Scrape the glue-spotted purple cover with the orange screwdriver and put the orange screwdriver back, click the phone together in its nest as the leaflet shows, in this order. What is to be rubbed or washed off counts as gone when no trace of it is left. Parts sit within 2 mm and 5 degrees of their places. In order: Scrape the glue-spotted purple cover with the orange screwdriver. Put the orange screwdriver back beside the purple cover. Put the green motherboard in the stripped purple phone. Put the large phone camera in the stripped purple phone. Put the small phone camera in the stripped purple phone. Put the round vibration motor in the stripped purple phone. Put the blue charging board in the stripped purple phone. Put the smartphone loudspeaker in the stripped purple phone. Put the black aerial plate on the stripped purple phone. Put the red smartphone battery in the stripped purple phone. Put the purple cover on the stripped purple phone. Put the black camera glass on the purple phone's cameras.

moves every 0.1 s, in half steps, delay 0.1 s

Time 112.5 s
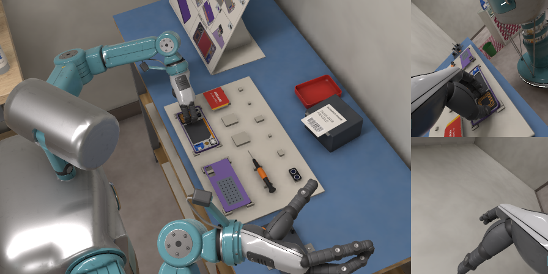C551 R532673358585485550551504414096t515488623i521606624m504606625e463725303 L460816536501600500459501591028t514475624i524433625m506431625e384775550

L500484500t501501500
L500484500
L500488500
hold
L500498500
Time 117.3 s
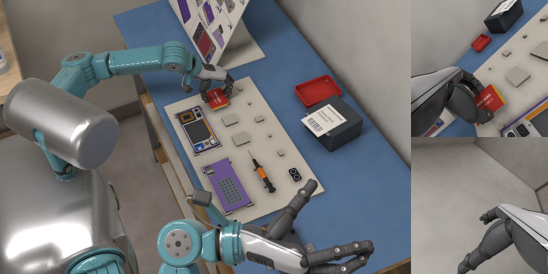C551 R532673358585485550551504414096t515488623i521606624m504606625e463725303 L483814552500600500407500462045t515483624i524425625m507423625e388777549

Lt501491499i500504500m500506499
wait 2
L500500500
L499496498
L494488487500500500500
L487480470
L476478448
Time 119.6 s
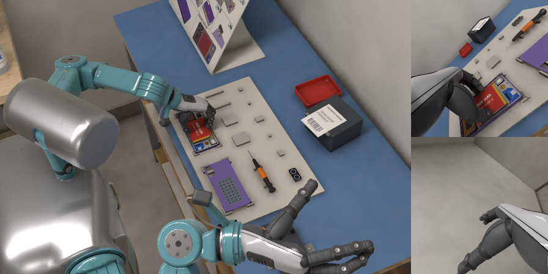C551 R532673358585485550551504414096t515488623i521606624m504606625e463725303 L469814522501600499407500463044t515483624i524426625m507423625e382778548

L500508500
L500506500
L500504500
hold
L500502500
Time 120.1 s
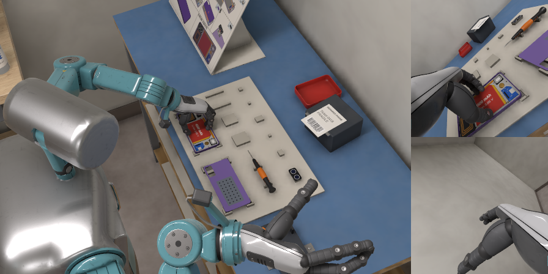C551 R532673358585485550551504414096t515488623i521606624m504606625e463725303 L469816522501600499407500463044t515483624i524426625m507423625e381778548

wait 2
Lm499505499
Lt500496500i499500500m500502500
Lt500501500i500496500m500499500
Lt500502500i500495500m500498500
Lt500503500m500498500
L501500502m500498500
Lt500503500
L500498500
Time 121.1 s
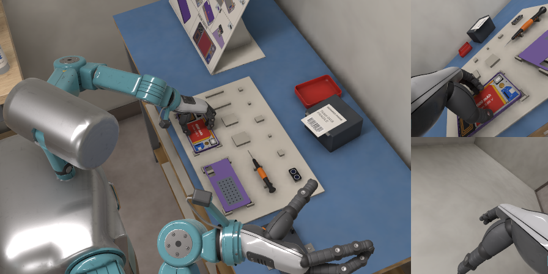C551 R532673358585485550551504414096t515488623i521606624m504606625e463725303 L469816522501600499407500463049t515485624i524421625m507421625e381779548

L500494500
L500488500
L500486500
L500486500t500499500
L500490500
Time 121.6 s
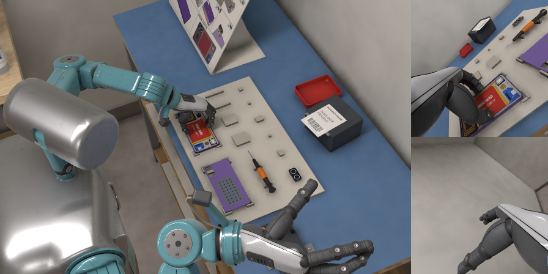C551 R532673358585485550551504414096t515488623i521606624m504606625e463725303 L469813522501600499407500463050t515486624i524421625m507421625e382778549

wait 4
Ri501500500
Ri502500500m501500500
Rm502500500
Rm502500500
Ri501500500
hold
hold
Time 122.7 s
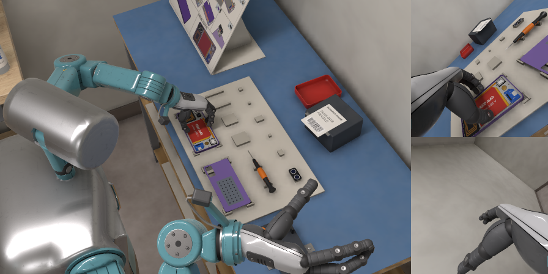C551 R532673358585485550551504414096t515488623i524605624m506606625e463725303 L469813522501600499407500463050t515485624i524421625m507421625e382778549

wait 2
Re489492498
Re479488495
Re475484495
Re472482495
Re473480497
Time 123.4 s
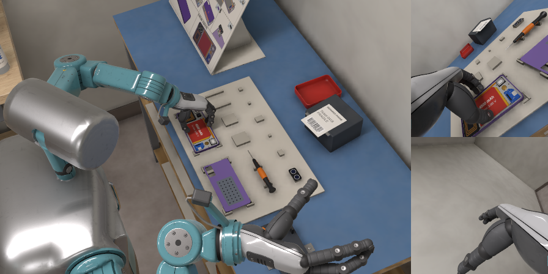C551 R532673358585485551552504414096t515488623i524605624m506606625e458722302 L469812522501600499407500463050t515485624i524421625m507421625e382778549

Re472480498
Re467476498
Ri500498501e461474500 Lt500501500
R504508492501502502500t500505501i500491501m500494500e472486498 L504492502t500506500i500494500m500494500
R511524480503504508500t500511501i500487501m500488500e494508495 L513480505t500512500i500488500m500488500
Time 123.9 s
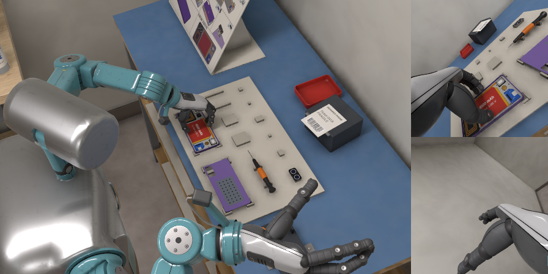C551 R532673358585485550551504414096t515488623i524604625m506606625e451717302 L469813522501600499407500463050t515486624i524421625m507421625e382778549

R523546467506506513500t500508501i500493500m500488500e514534488 L525462505497506495500t500512500i500488500m500488500
R535570452508508519500t500506500i500497500m500495500e526558485 L531448503492512491500
R542588444512508524500t500501500i500501500e536578485 L530438498486522483500
R546600446513506525500t500514501i500493500m500494500 L526434492480532475500
R545608459512504528500t500503500i500498500m500498500 L521432488477538470500
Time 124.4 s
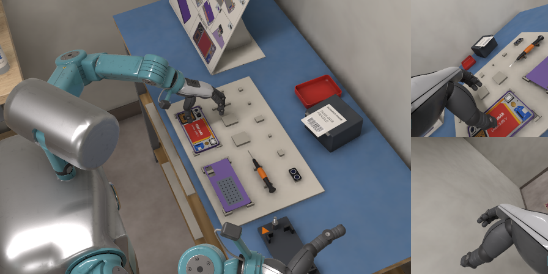C551 R541693346589497545544520413077t515501625i524592626m506594625e458734298 L477798522512599488403509477076t515499624i524408626m507408625e383774550

R546614475511502529500t500513501i500495501m500494500 L519432482474542467500
R544618494511498529500t500496499i500502500m500501500 L519432482473544465500
R540620509511494529500 L520434484473544465500
R534616528511492529500i500503499e515558519 L520432484475542464500
R532610546508488529500 L521434481472542463500
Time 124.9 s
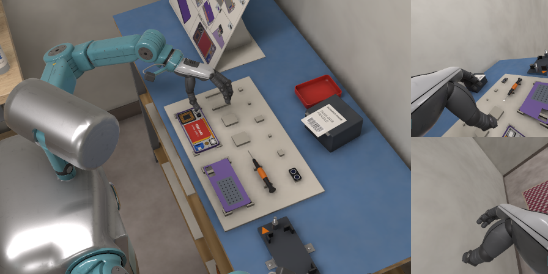C551 R552724346586516549540540417074t515502624i524592626m506592625e472761306 L483779516530586458408538510076t515499624i524408625m507408625e379772551

R526604562505484525500 L521436481473544465500
R521598576504480524500e524538527 L524436481473544465500
R514586590503476522500 L524436481473544465500
R508574599501474519500 L522436480473544465500
R500564605500474517500 L522438480476542465500
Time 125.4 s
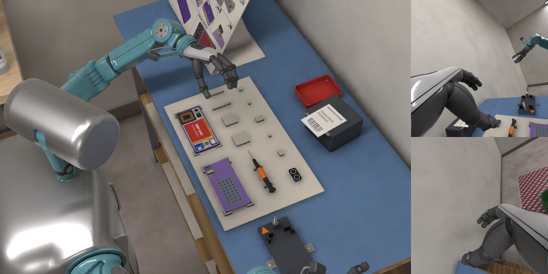C551 R556749368570531564545551426076t515502624i524592625m506592625e478770313 L488761510531561427434569529076t515499624i524408625m507408625e399785544

R494558611499472516500 L524442481478540469500
R488550616495470513500 L520454484481532476500
R480542619492470510500e538516554 L514468488486522483500
R473536619493468507500e536508555 L505480494492512488500
R466530619493468507500e535512561 L502490499497506495500
